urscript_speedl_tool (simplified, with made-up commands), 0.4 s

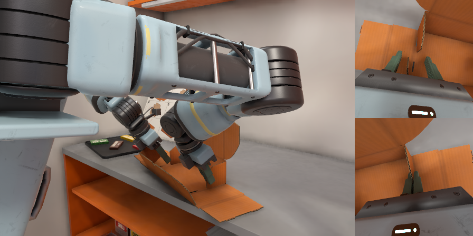R 89 328 756, 42 87 24, 49 0 -87, 2. L -53 324 936, 52 81 27, 47 0 -88, 60. Base. Camera 361, 0 20 98, 100 1 0

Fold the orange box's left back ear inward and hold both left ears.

right: speedl(in_tool([0.000, 0.000, 0.000, 0.00, 0.00, 0.00]), a=5)
right: rq_move(255)
left: speedl(in_tool([-0.035, 0.001, 0.038, 0.00, -0.01, 0.00]), a=5)
left: rq_move(116)
set_base([0.000, 0.000, 0.000])
